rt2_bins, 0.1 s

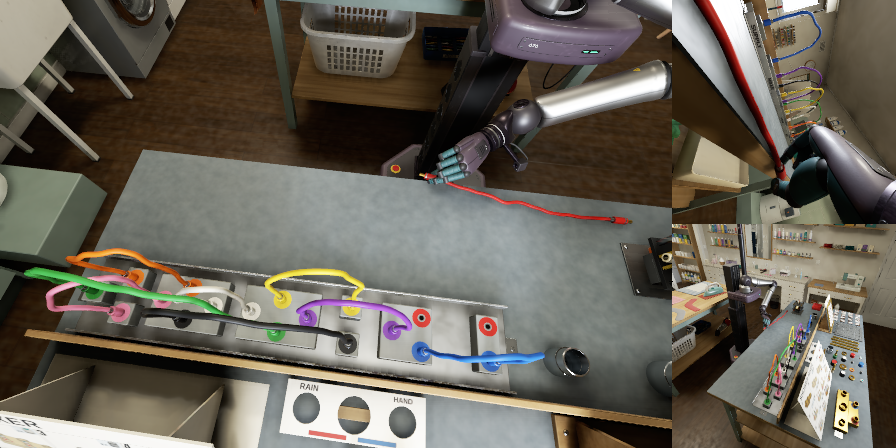R 371 -179 865, 11 -73 -67, 85 -29 45, 11, tips 15 28 125, 15 65 126, 7 44 74, -10 40 66, -22 39 60. Base. Camera 822 -372 1506, -41 -5 -91, -13 99 1

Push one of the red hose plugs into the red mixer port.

0 128 128 128 128 128 128 229 128 130 128 128 126 128 128 128 128 128 128 128 128 128 128 128 128 128
